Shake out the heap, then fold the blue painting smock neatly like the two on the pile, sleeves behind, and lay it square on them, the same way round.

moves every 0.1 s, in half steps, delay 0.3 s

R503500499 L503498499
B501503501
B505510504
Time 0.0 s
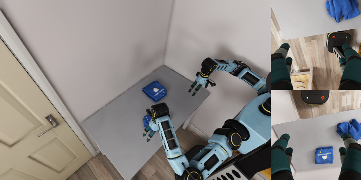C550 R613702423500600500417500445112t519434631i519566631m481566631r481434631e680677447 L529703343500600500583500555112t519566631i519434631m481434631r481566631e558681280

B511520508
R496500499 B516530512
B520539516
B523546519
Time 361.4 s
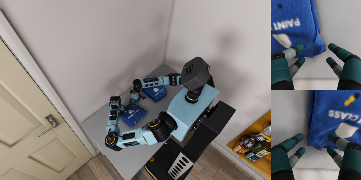C550 R497771443488599493447488416053t519466631i519534631m481534631r481466631e580716459 L467770414507599512417512446053t519535631i519466631m481466631r481534631e471712331

R508502496494518498500 L505502493498486493500
R507502498496512501500 L504502495499490496500
R505500498496508501500 L503500497499494497500
hold
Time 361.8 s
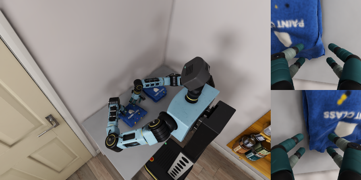C550 R499772442488599489434484427053t519466631i519534631m481534631r481466631e582718459 L468771412511599512425516435053t519535631i519466631m481466631r481534631e472713330

hold
hold
hold
R502500501 L503500499
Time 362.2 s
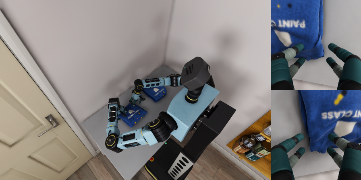C550 R499772441487598488429482431053t519466631i519534631m481534631r481466631e583719459 L468772412512598512429517432053t519535631i519466631m481466631r481534631e472713329

hold
R503504499 L503502499
R504506499 L503504499
R504508499 L503508499
R504510499 L503510497
R504512499503500499500 L503512497
R503514499 L503512497
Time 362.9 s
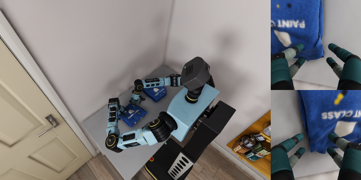C550 R499773441487598487429482432053t519466631i519534631m481534631r481466631e583719459 L468772412512598512429517432053t519535631i519466631m481466631r481534631e472713329

R503512499 L503514497
R503512499 L503514497
R504512499 L501514496
R504514499 L501512498
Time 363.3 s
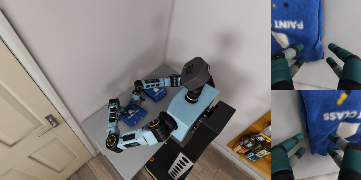C550 R500775441488599488429483431053t519466631i519534631m481534631r481466631e583720458 L468774411512598512429517432053t519535631i519466631m481466631r481534631e472714329

R504514499 L503512499
R504514499 L503512499499498502500
R504514499 L503512497
R504512499 L503512497
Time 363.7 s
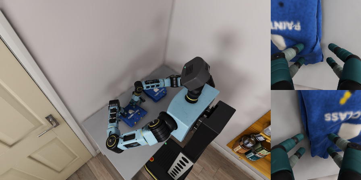C550 R500777441488599489429483431053t519466631i519534631m481534631r481466631e583720458 L468777411513598512429517432053t519535631i519466631m481466631r481534631e473715329

R504512499 L503512497
R504510499 L503512499
R504510499 L503510499
L503506499
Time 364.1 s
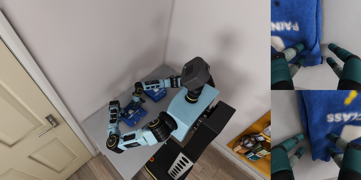C550 R500780441488599489429483431053t519466631i519534631m481534631r481466631e583721457 L468779410512599512429517431053t519535631i519466631m481466631r481534631e473715329

R503504499 L503504499
hold
hold
hold
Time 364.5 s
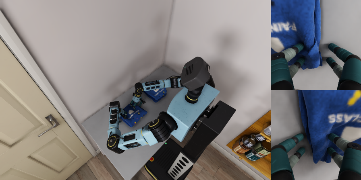C550 R500781441488599489429483431053t519466631i519535631m481534631r481466631e583722457 L468781410512599512429517431053t519535631i519465631m481466631r481534631e473716329

hold
R502500501
hold
R502500501 Lt499500499
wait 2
R502500501501502498500 L501500498497500501500
R502502501503502497500
L503500499497500503500t501500501
R503502499506500496500r500499500 L502500501496502505500
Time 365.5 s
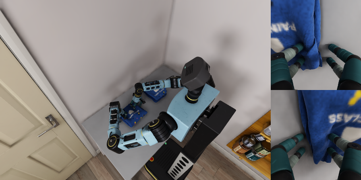C550 R500782441488599489429483431053t519466631i519535631m481535631r481466631e583722457 L468782410512599512429517431053t518535631i519465631m481466631r481534631e473716329

L502500501496502505500
R503502499504500495500 L502502501496500505500
R502502501504500495500 L502502501496500505500i500501500
R502502501504500495500 L502502501494500504500
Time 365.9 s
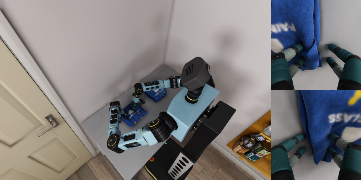C550 R500782441490599490428486432053t519466631i519535631m481535631r481466631e582721456 L468782410511599510429515431054t519535631i519465631m481466631r481534631e473716329

L502502501494500504500
R503502499503500497500 L502500501497500503500
L503500499
Rm500499500 L503500499
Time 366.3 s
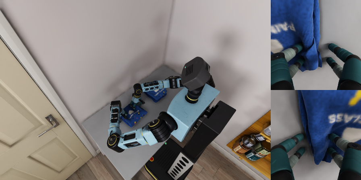C550 R500782441492599493428489431053t519466631i519535631m481535631r481465631e580721455 L468782410508599507428511431053t519535631i519465631m481465631r481534631e473716331

hold
Ri500498500 Li500502500
Ri500498501
Lm500500499
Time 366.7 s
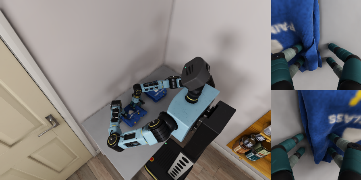C550 R500782441494600494428491431054t519466631i519535631m481535631r481465631e580721455 L468782410507600506428509431053t519535631i519465631m481465631r481534631e473716331

Rt500502500i500497500m500497500r500502500 Lt500498500i500503500m500502500r500499500
R503502499500500500500t500504500i500494499m500494500r500506500 L502500501t500496499i500506499m500506499r500494499
R501504496t500502500i500497499m500498500r500502500 L503502503t500498500i500502500m500502500r500497500
R501504496499498502500t500504499i500493499m500493499r500506499 L505502504502500501500t500496499i500506499m500506499r500494499
R499502496t500502500i500498500m500498500r500502500 L507502505t500498500i500502500m500502500r500498500
R499502496497500501500t500505499i500492499m500493499r500508499 Lt500496499i500506499m500506499r500494499
R499502496497500501500t500511498i500483496m500483496r500517496 L505500504503500499500t500490498i500515497m500515497r500486497
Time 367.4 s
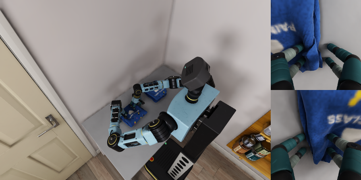C550 R500782441493600494428491431048t519468631i519533631m481533631r481469631e580721455 L469782410507600506428509431049t519532631i519467631m481468631r481530631e474716332

R499502496t500518495i500472492m500472492r500527491 L505500504t500484496i500524494m500524494r500477493
R499502496499500502500t500518494i500471490m500471490r500527490 L505500504t500483495i500526492m500525492r500476491
R499502496499500502500t500512497i500480493m500481494r500516494 L506500502501500498500t500504502i500498502m500495502r500508502
R501502498497500501500t500505500i500490497m500491498r500505500 L504500501501500498500t500508504i500494504m500488505r500514506
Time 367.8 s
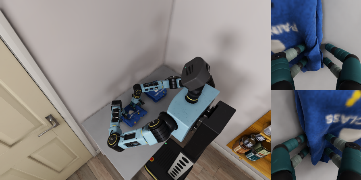C550 R499782440492599492428489431031t519477629i519524629m481524629r481480629e580721455 L469782411508599508428511431034t519524630i519474630m481476630r481521629e474717332

R503502499497500501500t500499502i500495499m500494499r500501501 L504500501503500499500i500493504m500485506r500517507
R501502498497500503500t500494504i500503503m500501502r500494504 L506500502503500499500t500500501i500500502m500494503r500505503
Rt500491504i500509504m500508503r500488505 L506500502503500499500i500505499m500504499r500496499
R499502497497500503500m500507503 L506502502503500497500t500493498i500512496m500514496r500488496
